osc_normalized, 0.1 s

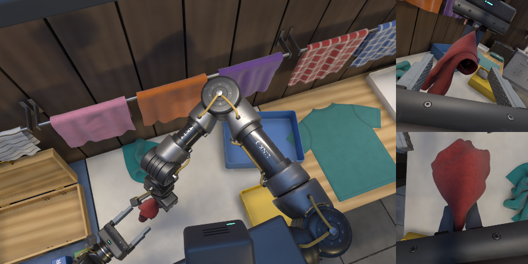R 342 53 272, -7 16 -98, 93 37 0, 10. L 316 138 283, 37 -93 0, -91 -37 20, 86. Camera 111 17 1284, 38 -17 -91, -39 -92 0

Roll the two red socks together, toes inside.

[0.000, 0.000, 0.000, 0.000, 0.000, 0.000, 0.87, 0.020, -0.035, 0.001, -0.002, 0.013, 0.001, -0.56]
